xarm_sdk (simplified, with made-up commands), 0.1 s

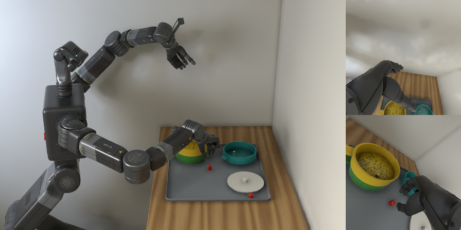R 590 -211 81, 16 1 -99, 68 72 12, 28, tips 14 25 125, 23 68 126, 7 68 126, -10 40 66, -22 39 60. L 580 66 414, 66 -20 -73, 10 -93 34, 96, tips 15 12 123, 21 -106 124, 4 -106 125, -13 -107 122, -28 -104 102. Base. Camera 112 -1762 1055, 19 88 -43, 98 -22 -3
right.set_servo_cartesian([589.5, -211.4, 80.9, 173.3, 6.1, 135.8])
right.set_gripper_position(245)
right.move_thumb(14.4, 25.4, 124.8)
right.move_index(23.3, 68.2, 125.8)
right.move_middle(6.6, 67.9, 125.6)
right.move_ring(-10.1, 40.3, 65.8)
right.move_little(-21.6, 38.9, 59.6)
left.set_servo_cartesian([580.2, 65.5, 414.1, 154.9, -36.5, 21.7])
left.set_gripper_position(850)
left.move_thumb(15.0, 12.0, 123.1)
left.move_index(21.1, -105.7, 124.2)
left.move_middle(4.0, -106.2, 125.3)
left.move_ring(-12.5, -106.9, 121.5)
left.move_little(-28.1, -104.4, 102.2)
base.move(0.0, 0.0, 0.0)

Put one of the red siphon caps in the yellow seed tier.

right.set_servo_cartesian([591.8, -214.6, 61.4, 175.3, 8.6, 128.2])
right.set_gripper_position(242)
right.move_thumb(14.6, 25.3, 124.9)
right.move_index(23.3, 68.4, 125.8)
right.move_middle(6.5, 68.0, 125.8)
right.move_ring(-10.2, 40.3, 65.4)
right.move_little(-21.4, 38.8, 59.7)
left.set_servo_cartesian([580.1, 65.5, 414.3, 154.8, -36.6, 21.8])
base.move(-0.2, 0.1, 0.0)
